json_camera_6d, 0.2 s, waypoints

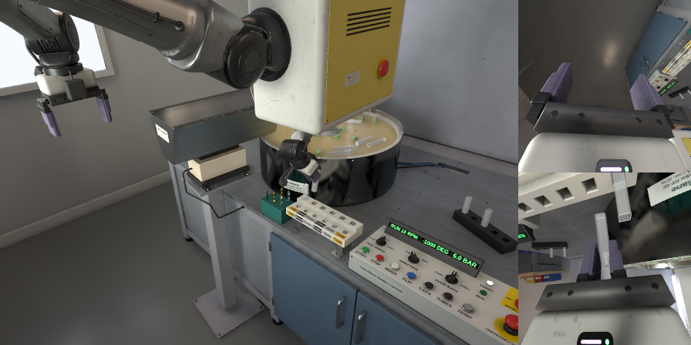R 205 14 1253, 51 52 68, -60 -36 72, 16. L -377 -107 704, 5 88 48, 72 -37 59, 94. Base. Camera 858, -6 -87 -48
{"right": {"position": [0.205, 0.014, 1.253], "rotation": [-0.620, 0.774, -0.128, -0.596, -0.359, 0.718], "gripper": 0.016}, "left": {"position": [-0.377, -0.107, 0.704], "rotation": [-0.694, -0.312, 0.649, 0.718, -0.368, 0.591], "gripper": 0.094}, "base": [0.000, 0.000, 0.000]}

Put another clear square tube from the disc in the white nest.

{"right": {"position": [0.200, 0.058, 1.254], "rotation": [-0.499, 0.865, -0.052, -0.650, -0.334, 0.683], "gripper": 0.010}, "left": {"position": [-0.376, -0.107, 0.704], "rotation": [-0.694, -0.312, 0.649, 0.718, -0.371, 0.589], "gripper": 0.094}, "base": [0.000, 0.000, 0.001]}
